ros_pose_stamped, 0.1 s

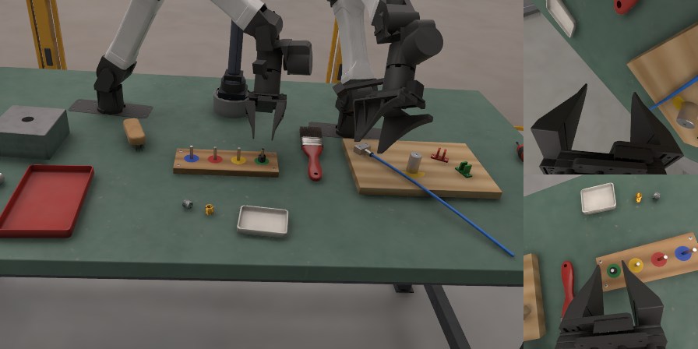R 260 94 82, 64 2 -77, 3 -100 0, 36. L 301 306 110, 69 -10 -72, -45 73 -52, 75. Camera 1151 122 576, -83 -2 -56, -7 99 7
right_pose: {position: {x: 0.2598, y: 0.0943, z: 0.0815}, orientation: {x: -0.940, y: -0.017, z: -0.339, w: 0.005}}
right_gripper: {position: 0.0359}
left_pose: {position: {x: 0.3010, y: 0.3057, z: 0.1095}, orientation: {x: -0.324, y: 0.868, z: -0.179, w: 0.330}}
left_gripper: {position: 0.0750}

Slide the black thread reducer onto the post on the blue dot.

right_pose: {position: {x: 0.2598, y: 0.0957, z: 0.0747}, orientation: {x: -0.940, y: -0.018, z: -0.340, w: 0.005}}
left_pose: {position: {x: 0.3009, y: 0.3057, z: 0.1095}, orientation: {x: -0.324, y: 0.868, z: -0.179, w: 0.330}}
